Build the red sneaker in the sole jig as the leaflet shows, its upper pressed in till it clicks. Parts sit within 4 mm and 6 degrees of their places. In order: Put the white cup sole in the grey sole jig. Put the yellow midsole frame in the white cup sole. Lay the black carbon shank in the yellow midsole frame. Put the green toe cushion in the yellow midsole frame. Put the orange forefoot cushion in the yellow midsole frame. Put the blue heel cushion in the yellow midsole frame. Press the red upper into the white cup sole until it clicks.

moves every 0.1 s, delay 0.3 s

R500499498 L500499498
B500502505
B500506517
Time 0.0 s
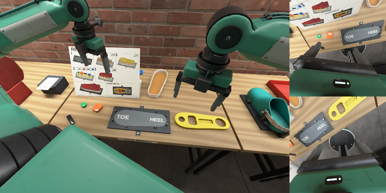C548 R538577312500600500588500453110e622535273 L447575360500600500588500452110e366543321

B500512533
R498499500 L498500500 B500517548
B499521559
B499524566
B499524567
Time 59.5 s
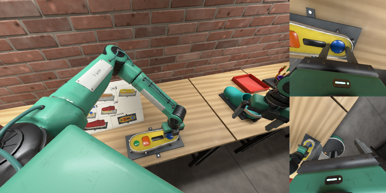C548 R608612313500600500588500452110e651557230 L535669327499600500597500524054e464564360

L462456522500484500500e449469503
L457459525500482500503e440474500
L454461527500481500500e438477495
L454462527500481500503e439479490
L454461527500481501500e439482486
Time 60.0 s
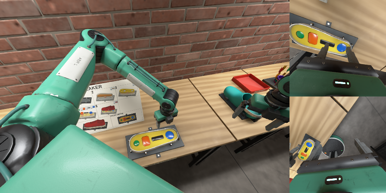C548 R608611313500600500588500452110e651557230 L520647337500600501589500545063e441549362

L455460527499481501503e441485482
L454461527500481500500e444488478
L454462528500481500504e448493476
L455461528500481501500e452495475
L455461528500481501503e457498474
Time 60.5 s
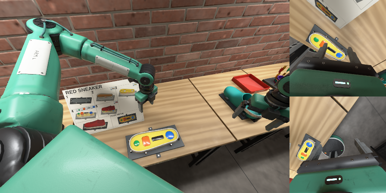C548 R608611313500600500588500452110e651557230 L498628351500600500570500571069e414541356

L455461528500481501500e460501474
L454462528500481501504e465504475
L453465529500481501500e470505477
L451469531500481501506e473507478
L450475533500482500500e478510481
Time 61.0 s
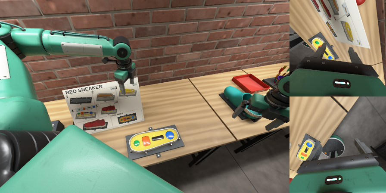C548 R608611313500600500588500452110e651557230 L474607366501600500541500591080e387539341

L448481534501482501508e483509484
L446491536501482501500
L446501536500484501508
L448512536500486501500
L452522535501488501506
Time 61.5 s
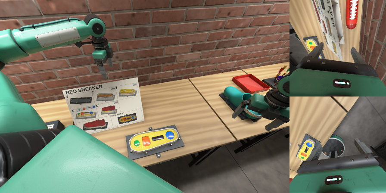C548 R609611314500600500588500452110e651557230 L444594386501600500504500600094e370545327

L457534531501489501500
L463543526500491501500
L473551519500493501500
L483556513501496501500
L492559506501498500500
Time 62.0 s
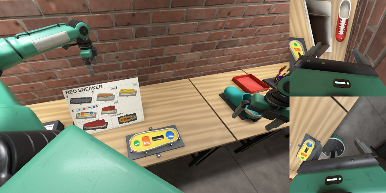C548 R609611314500600500588500452110e652557230 L419609403501600499481501598108e368551325

L498560502
L501560500
L501557499
L501544499
L501528499
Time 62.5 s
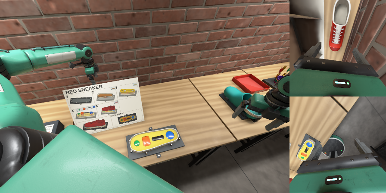C548 R609611314500600500588500452110e652557230 L414641407501600499477501597108e371555329

L501513498
L500503498
hold
hold
hold
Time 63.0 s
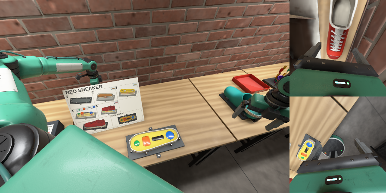C548 R609611313500600500588500452110e651557230 L414655407500600500478501597108e374558333

hold
L502498498
L503497498
L502497498
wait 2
L498508496
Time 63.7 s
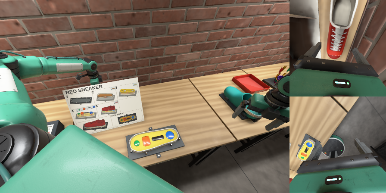C548 R609611313500600500588500452110e651557230 L414655406500600500478500597108e374558333

L496518494
L497524495
L500524498500500500494
L501524498
L501523498
L500522498
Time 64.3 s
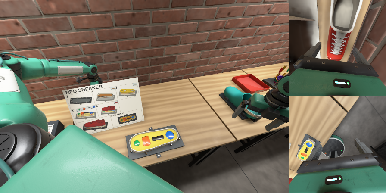C548 R609611314500600500588500452110e652557230 L413663405500600500478500597104e376560335

L500518499
L500510499
L501501499501500500497
L501498499
L500498499500500500483
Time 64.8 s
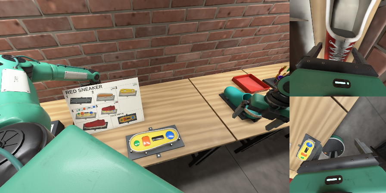C548 R609611313500600500588500452110e651557230 L413675405500600499478501597102e380564338

hold
hold
hold
hold
L501499498500500500490
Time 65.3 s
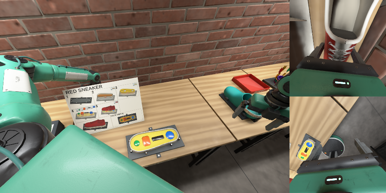C548 R609611313500600500588500452110e651557230 L413675405500600500478500597089e380564338

hold
hold
hold
L500487499
L500473499
L500456499
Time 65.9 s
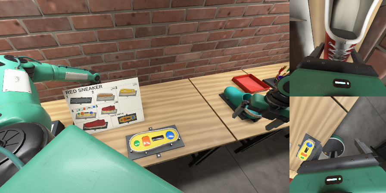C548 R609611313500600500588500452110e651557230 L413675405500600500478500597088e380564338

L500446498
L502440498
L504439498500501501500
L509440498e494489492
L515440497500502500500e498488496
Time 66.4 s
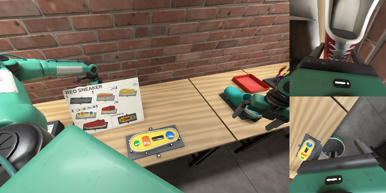C548 R609611313500600500588500452110e652557230 L414653405501600500477500597088e372559330

L522441497500503500500
L529444496500504500500
L536447495500504500500
L539450494500505500500
L541451493500506501500
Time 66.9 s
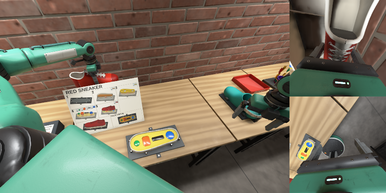C548 R609611314500600500588500452110e652557230 L423621404500600500482500598088e370554328

L543452491500507500500e520481518
L544456485500511500500e520479516
L544460477500515500500
L542467467500520500500
L540474458500524500500
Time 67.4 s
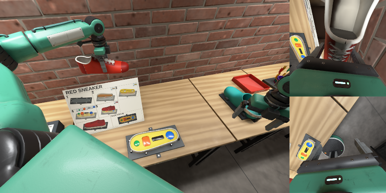C548 R609611313500600500588500452110e651557230 L446596400500600500496500600088e378545335

L536484450499528500500
L532493446499531500500e507492504
L527501443499533500500e504494502
L524507440500534500500e505497503
L523514441500536500500e508500506
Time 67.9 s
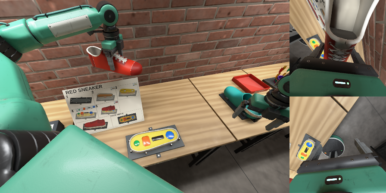C548 R608611313500600500588500452110e651557230 L467584378500600500542500591088e382540338

L524520444499538500500e512500510
L525528448499541500500e518501514
L526534453499543500500e525502518
L526540459499543500500e530504521
L527545465499543500500e535509524
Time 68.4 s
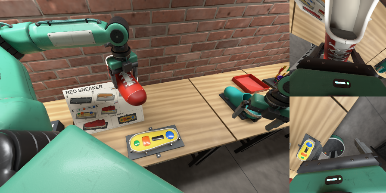C548 R609611314500600500588500452110e651557230 L480593348499600501591500543088e387539342

L527550472499543499500e538515524
L526553478499542499500e542518522
L525555482499541500500e544522521
L524556485499541500500e543525519
L524557486499540499500e545528515
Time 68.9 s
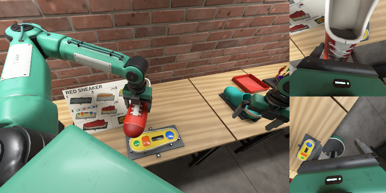C548 R608611314500600500588500452110e651557230 L494618331499600500593501464088e406544354

L524557486499539499500e543529513
Re499500503 L523555487500538499500e543530509
L520551489500534499500e541527505
L513542492500522499500
L506528496500511499500
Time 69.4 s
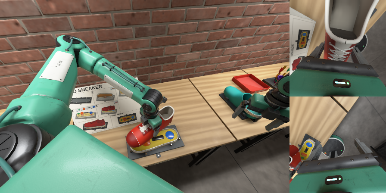C548 R608611313500600500588500452110e651557230 L507649323499600499544500410088e430559361

L501514498
hold
hold
L499499500
hold
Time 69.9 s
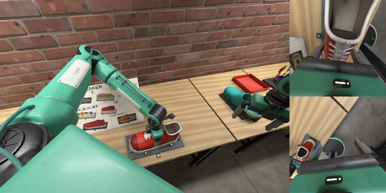C548 R608611313500600500588500452110e651557230 L511663321499600500523500403088e438566362

hold
L499499500
L498500500
hold
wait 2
L499500499
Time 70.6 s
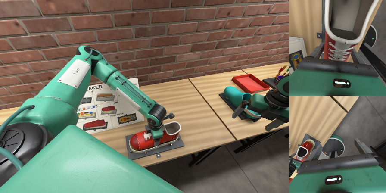C548 R608611313500600500588500452110e651557230 L510663321499600500523500403088e438567362

L499502499500500501500
L499504499
L499505499501500501500
L499505499
L499505499
L499505499
L499505499
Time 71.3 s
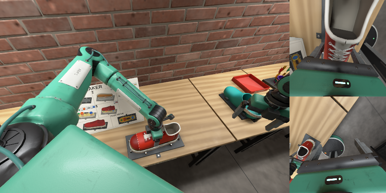C548 R608611313500600500588500452110e651557230 L510665321498600500523501403088e439568362

L499505500
L499507500
L499509500
L499512500
L499514500
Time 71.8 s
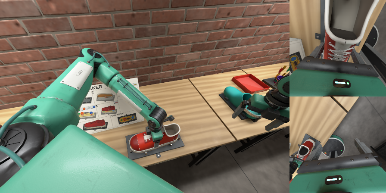C548 R608612314500600500588500452110e651557230 L510667321498600500523501403088e440569362

L499517500
L500500501
L500499500
hold
hold
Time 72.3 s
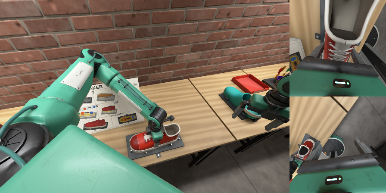C548 R609612314500600500588500452110e651558231 L511668322497600500523501403088e440570363

L499499500
hold
L499500500500500500522
hold
hold
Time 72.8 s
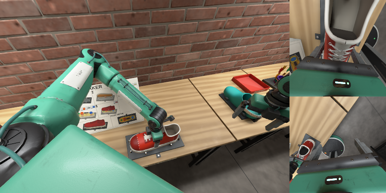C548 R608611313500600500588500452110e651557230 L511667321497600500523501403088e440570362

L499499499
hold
L499491499
L499479499
L499466499
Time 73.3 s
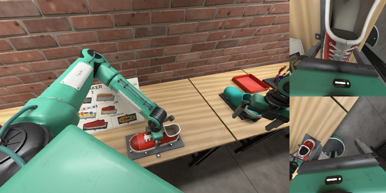C548 R608611313500600500588500452110e651557230 L510667321497600500523501403110e439570362

L498457499e491474501
L487458502
L472464505501500499500
L455477509e443483489
L443489512500500499500e430488481
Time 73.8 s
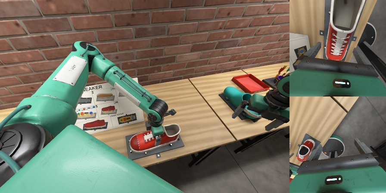C548 R608612313500600500588500452110e651557230 L508650322498600500523501403110e433559362

L438497514
L437498514500500499500
L440498513
L443497513e429509449
L454498511500500500500e446512454
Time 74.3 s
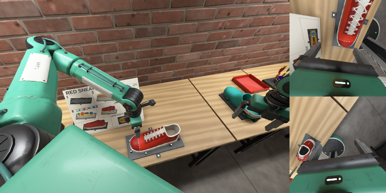C548 R608612313500600500588500452110e651557230 L483643328500600500523501403110e404554354

L466499507e463508464
L482499504e483503481
L494499501e495501495
Le500500501
hold
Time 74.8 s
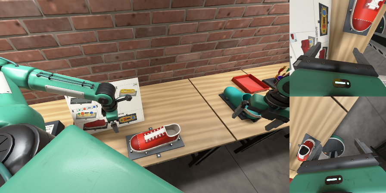C548 R609612314500600500588500452110e652557230 L458642334501600500523500403110e369558328

L500500499
hold
hold
hold
hold
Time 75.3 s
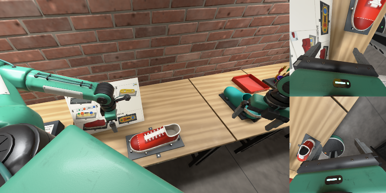C548 R609612314500600500588500452110e651557230 L458642334500600500523500403110e369558327

hold
hold
hold
hold
hold
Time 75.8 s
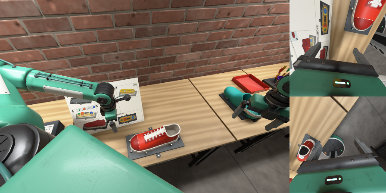C548 R609612314500600500588500452110e651557230 L458642334500600500523500403110e369558327

hold
hold
hold
hold
hold
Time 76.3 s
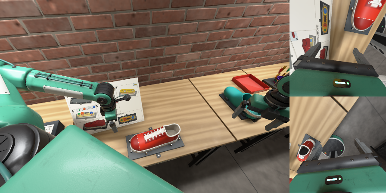C548 R609612314500600500588500452110e651557230 L458642334500600500523500403110e369558327

done
